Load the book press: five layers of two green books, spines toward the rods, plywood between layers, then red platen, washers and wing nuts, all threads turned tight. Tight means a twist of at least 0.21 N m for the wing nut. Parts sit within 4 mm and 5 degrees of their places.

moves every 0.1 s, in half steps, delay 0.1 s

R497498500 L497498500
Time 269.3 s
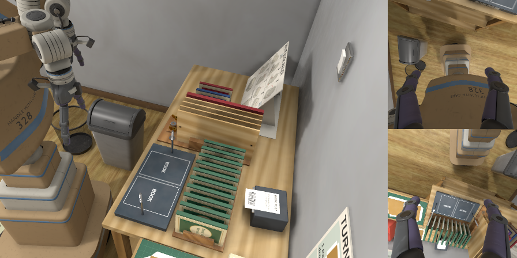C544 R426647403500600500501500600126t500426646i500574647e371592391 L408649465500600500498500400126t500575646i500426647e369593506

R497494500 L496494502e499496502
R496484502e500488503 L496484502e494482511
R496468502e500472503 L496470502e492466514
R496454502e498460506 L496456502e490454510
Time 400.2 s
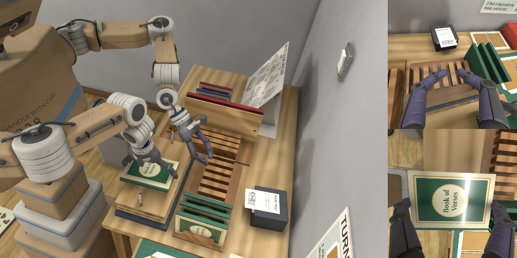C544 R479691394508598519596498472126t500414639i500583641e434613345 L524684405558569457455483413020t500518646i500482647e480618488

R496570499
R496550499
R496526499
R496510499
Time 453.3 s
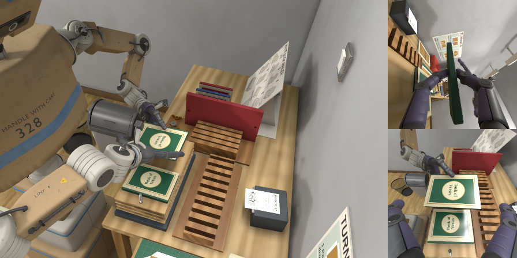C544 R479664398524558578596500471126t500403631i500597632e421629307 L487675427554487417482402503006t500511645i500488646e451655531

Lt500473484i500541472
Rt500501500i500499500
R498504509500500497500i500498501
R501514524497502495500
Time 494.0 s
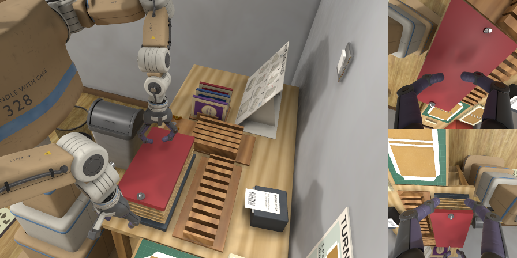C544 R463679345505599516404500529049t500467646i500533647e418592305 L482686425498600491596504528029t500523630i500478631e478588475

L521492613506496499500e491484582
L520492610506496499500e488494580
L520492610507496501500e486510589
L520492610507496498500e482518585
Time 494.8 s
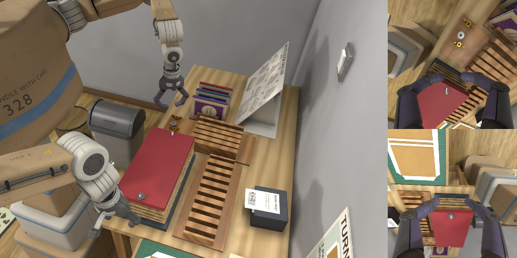C544 R463679345505599516404500529049t500467646i500533647e418592305 L491684470499600498594501534029t500523630i500478631e471589513

L505562565504494498500e490550533
L502582550501494498500e494566523
L498592542501494498500e497568513
L495590532501494498500
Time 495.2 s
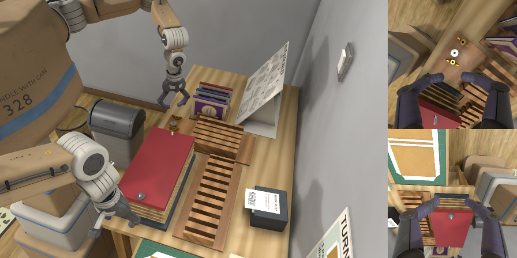C544 R464679345505599516404500529049t500467646i500533647e418592305 L493699483499600499593501537029t500523630i500478631e468598521

L495580522
L497566510
L499546502
L497530500
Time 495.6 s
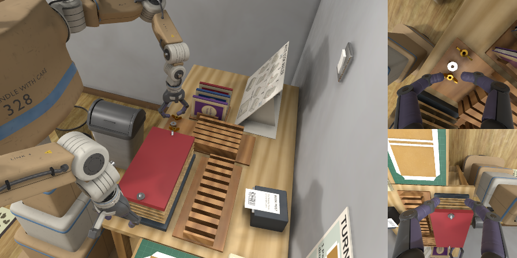C544 R463679345505599516404500529049t500467646i500533647e418592305 L493715488499600500592501539029t500523630i500478631e468608521

L496514499
hold
L497498498
hold
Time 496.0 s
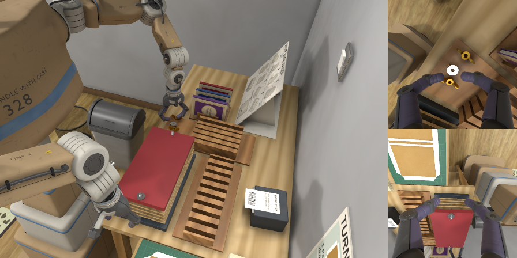C544 R463679345505599516404500529049t500467646i500533647e418592305 L493718488500600500592500539029t500523630i500478631e468611520

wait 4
L498496496
L498496493
hold
hold
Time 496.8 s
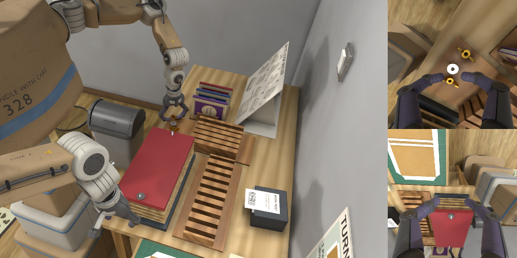C544 R463679345505599516404500529049t500467646i500533647e418592305 L493718487500600500592500539029t500523630i500478631e469611520

hold
L497512500494498498500
L496526502491498498500
L496528502492500497500
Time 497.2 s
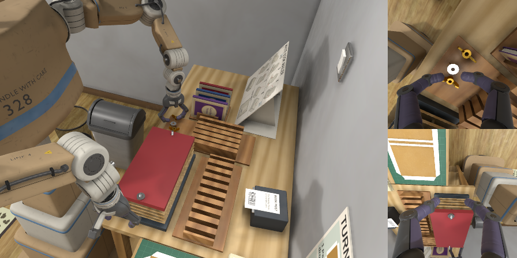C544 R463679345505599516404500529049t500467646i500533647e418592305 L493720487501600498592500540029t500523630i500478631e468612520

L498520499
L498514499
L500506497
L497500498
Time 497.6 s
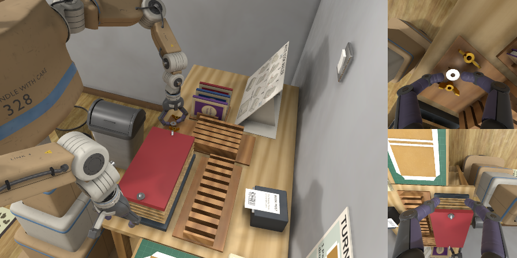C544 R463679345505599516404500529049t500467646i500533647e418592305 L493725487502600495592500539029t500523630i500478631e468615521

hold
hold
Lt500493500i500505500
hold
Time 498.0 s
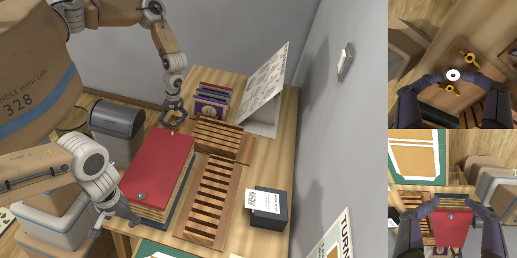C544 R463679345505599516404500529049t500467646i500533647e418592305 L493725487502600495592500539029t500523630i500478631e468615520

Li500505500
Lt500500499
Lt500500498i500505497
Lt500499498i500506497
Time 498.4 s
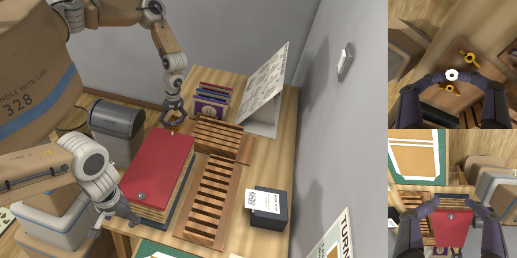C544 R463679345505599516404500529049t500467646i500533647e418592305 L493725487502600495592500539021t500518630i500481631e468615520

L498498499t500497498
hold
Lt500496498i500506498
L497492500t500495498
